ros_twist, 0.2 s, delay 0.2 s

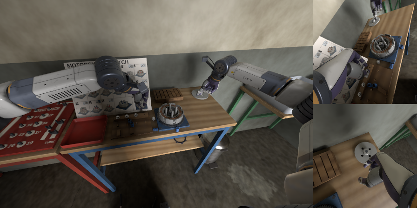R 640 -381 909, 0 50 -86, 58 -70 -41, 23, tips 15 20 125, 15 73 126, 6 44 74, -10 40 66, -21 39 60. L 510 -17 977, 0 -1 -100, -74 67 0, 2, tips 15 -34 125, 16 -59 126, 7 -44 74, -10 -40 66, -22 -39 60. Base. Camera 133 -15 1307, 74 -13 -65, -18 -98 0

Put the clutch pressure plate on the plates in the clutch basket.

right_twist: {linear: {x: 0.122, y: -0.099, z: -0.023}, angular: {x: -0.84, y: -0.19, z: 0.74}}
right_gripper: {position: 0.023}
right_thumb: {thumb_x: 0.000, thumb_y: 0.000, thumb_z: 0.000}
right_index: {index_x: 0.000, index_y: 0.000, index_z: 0.000}
right_middle: {middle_x: 0.000, middle_y: 0.000, middle_z: 0.000}
right_ring: {ring_x: 0.000, ring_y: 0.000, ring_z: 0.000}
right_little: {little_x: 0.000, little_y: 0.000, little_z: 0.000}
left_twist: {linear: {x: 0.000, y: 0.000, z: 0.000}, angular: {x: 0.00, y: 0.00, z: 0.00}}
left_gripper: {position: 0.002}
left_thumb: {thumb_x: 0.000, thumb_y: 0.000, thumb_z: 0.000}
left_index: {index_x: 0.000, index_y: 0.000, index_z: 0.000}
left_middle: {middle_x: 0.000, middle_y: 0.000, middle_z: 0.000}
left_ring: {ring_x: 0.000, ring_y: 0.000, ring_z: 0.000}
left_little: {little_x: 0.000, little_y: 0.000, little_z: 0.000}
cmd_vel: {linear: {x: 0.000, y: 0.000}, angular: {z: 0.00}}
